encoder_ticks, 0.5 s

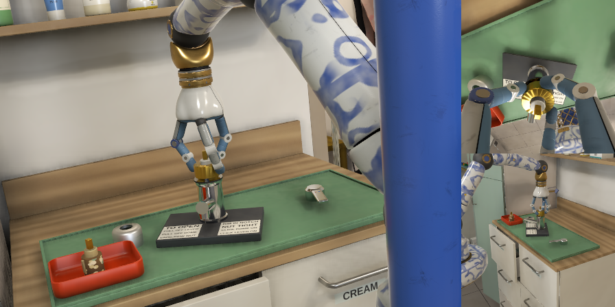R joints -14 33 -21 76 12 73 138, 590 7 1008, 0 1 -100, -82 -57 -1, 44, tips 0 -28 145, 25 -3 143, -13 34 143. Torso joints 496. Base. Camera -303 412 1278, 86 -44 -25, -48 -87 -12
1886,2427,1805,2908,2189,2880,3616,44,0,-28,145,25,-3,143,-13,34,143,496,0,0,2048

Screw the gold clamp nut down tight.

1885,2423,1807,2913,2187,2880,3606,66,0,-40,147,36,20,147,-32,23,147,496,0,0,2048
